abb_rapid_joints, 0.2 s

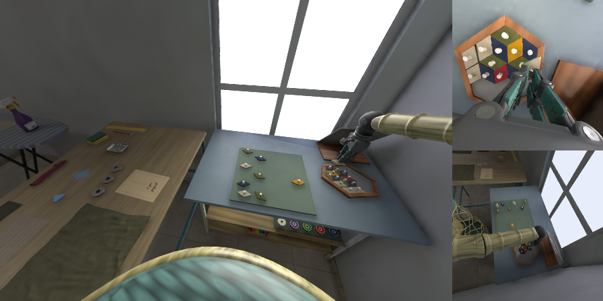R joints 112 28 42 72 124 64 -78, 921 -270 92, 0 1 -100, 97 26 0, 10. Torso joints 614. Camera 125 36 670, 67 33 -67, 45 -89 0
MoveAbsJ [112.1,28.3,42.3,71.5,123.9,64.4,-77.9], vmax, fine, tool0;
g_MoveTo 9.7;
Set_torso [613.9];

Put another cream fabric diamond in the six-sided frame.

MoveAbsJ [109.9,28.9,42.7,68.3,123.1,64.7,-82.7], vmax, fine, tool0;
g_MoveTo 0.0;
